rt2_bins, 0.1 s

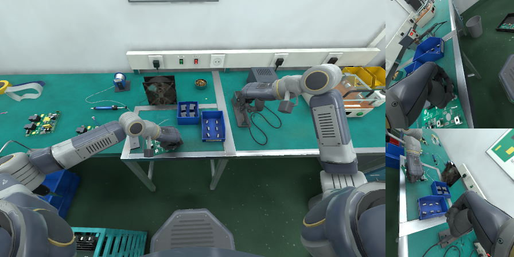R 476 -203 192, 8 11 -99, 64 76 14, 0, tips 21 44 80, 17 46 124, 6 43 74, -10 40 66, -22 39 60. L 428 69 10, 0 0 -100, -30 96 0, 0, tips 17 -40 106, 19 -51 108, 7 -44 68, -10 -41 61, -21 -40 55. Base. Head -2 54. Camera 106 -3 605, 58 -2 -81, -4 -100 0

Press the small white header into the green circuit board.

0 128 128 128 128 128 128 255 128 128 128 128 128 128 128 128 128 128 128 128 128 128 128 128 128 124 128 128 128 255 128 128 128 128 128 128 128 128 128 128 128 128 128 128 128 128 128 128 128 128
